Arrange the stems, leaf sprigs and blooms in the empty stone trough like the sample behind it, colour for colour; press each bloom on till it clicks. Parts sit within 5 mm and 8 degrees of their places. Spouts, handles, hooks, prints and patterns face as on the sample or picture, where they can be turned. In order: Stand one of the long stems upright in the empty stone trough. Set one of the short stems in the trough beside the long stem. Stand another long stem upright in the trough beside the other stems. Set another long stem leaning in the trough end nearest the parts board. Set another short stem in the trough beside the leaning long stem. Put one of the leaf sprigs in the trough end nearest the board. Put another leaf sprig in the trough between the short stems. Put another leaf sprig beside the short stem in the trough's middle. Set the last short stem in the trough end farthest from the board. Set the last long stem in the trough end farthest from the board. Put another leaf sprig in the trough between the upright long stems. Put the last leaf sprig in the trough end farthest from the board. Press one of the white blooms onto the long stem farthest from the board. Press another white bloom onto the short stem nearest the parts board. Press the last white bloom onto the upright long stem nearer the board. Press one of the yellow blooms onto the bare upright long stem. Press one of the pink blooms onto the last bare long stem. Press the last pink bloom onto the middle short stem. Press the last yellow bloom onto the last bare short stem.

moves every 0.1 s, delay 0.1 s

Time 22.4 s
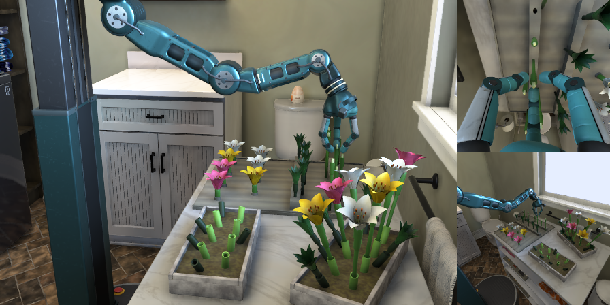C519 R577607584500600500421500561018t500483653i515509652m485509652e498560605

R500503500t500501500i499499500m501500500
R500501500t500498501
Ri503502502m497502502
Rt500503498i496498498m504498498
Rt500509496i489494494m511494494
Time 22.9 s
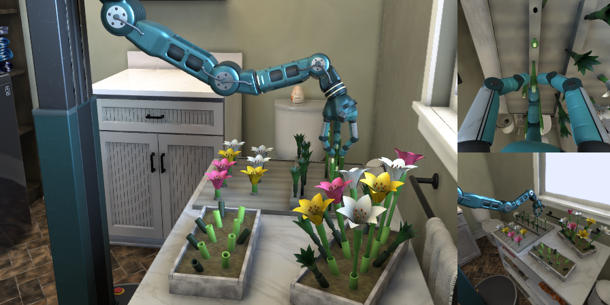C519 R577608584500600500421500561015t500484652i514508652m486508652e498560605

Rt500504501i497498501m503498501
Rt500499501i500500501m499500501
Rt500504497i494497496m506497496
Rt500509494i487493491m513493491
Rt500510494i487492491m513492491
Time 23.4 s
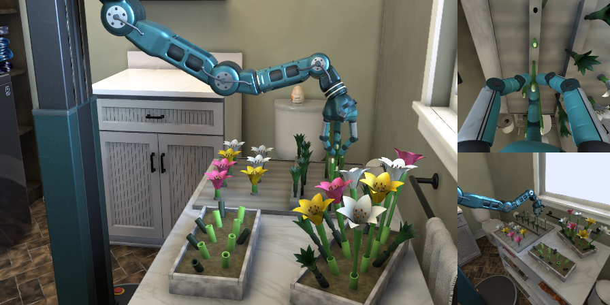C519 R577608584500600500421500561008t500487651i510506651m489506651e498560605

hold
Ri488493493m512493493
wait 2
R500495500
R500489500
R500481500
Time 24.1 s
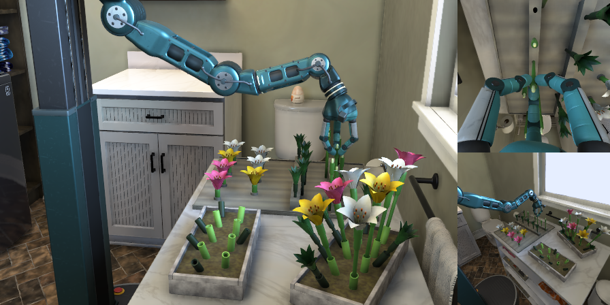C519 R577607584500600500421500561007t500488650i510506650m490506650e498560605

R499476499
R496476496500502500500
R492480490500503500500
R485485479499506500500
R478488470498509501500
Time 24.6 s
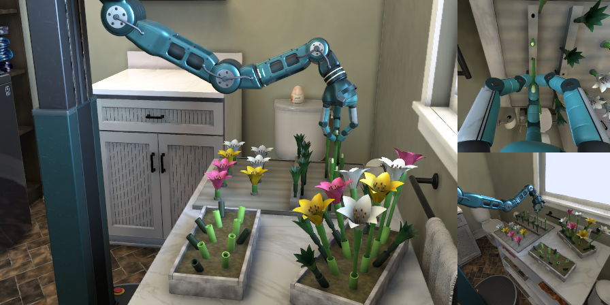C519 R574596581500600499423501564007t500488650i510506650m490506650e498560603

R472491462498511501500
R470493459497512501500
R469495457497513501500
R469495457497513501500
R469494457497513501500
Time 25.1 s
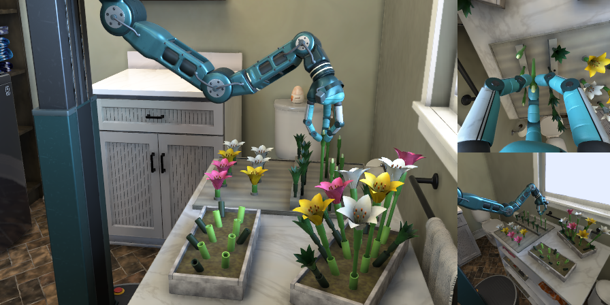C519 R559592560499600495439503579007t500488650i510506650m490506650e492565593

R468494458497513501500
R468492459497513502500
R466491460498513502500
R464490462498513502500
R463491464498513502500
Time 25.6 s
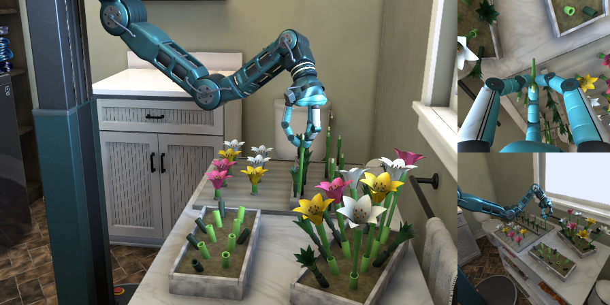C519 R542588537495599491459506591007t500488650i510506650m490506650e487567583

R462491466498512502500
R461492467498512502500
R463494470498511502500
R467497474498509502500
R473500480499507502500
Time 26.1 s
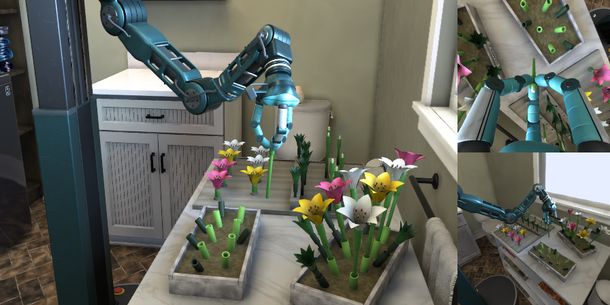C519 R521584519490599489480509598007t500488650i510506650m490506650e480567574

R479502485499506501500
R487504490499504501500
R494504494
R498503498
hold
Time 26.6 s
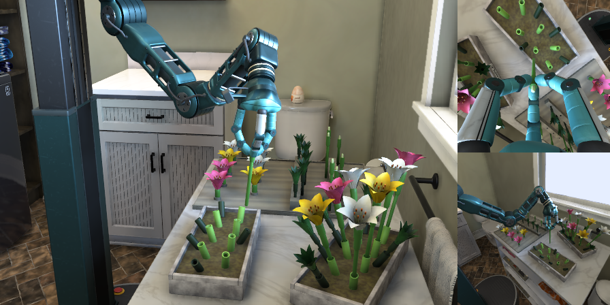C519 R513585513488599489487509599007t500488650i510506650m490506650e477569572

hold
hold
R497503500
R494506498500500501500
R492512497
R491516496500501501500
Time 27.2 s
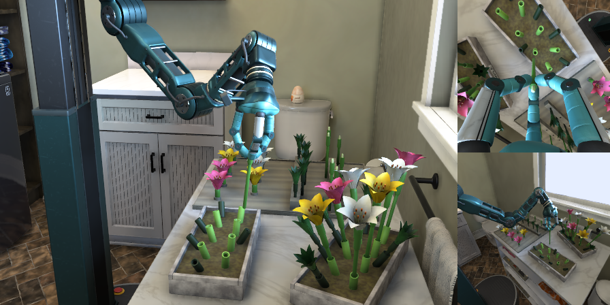C519 R511587513487599489487509599007t500488650i510506650m490506650e476571572

R493517497
R496515498500500501500
R498513499
R498512499
R498512499
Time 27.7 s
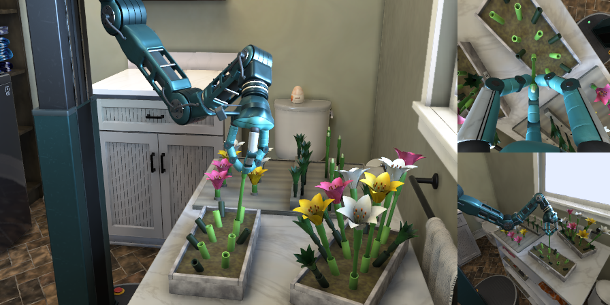C519 R509595511486598489487509599007t500488650i510506650m490506650e472574573

R499512499
R499511499
R499509499
R499505499
hold
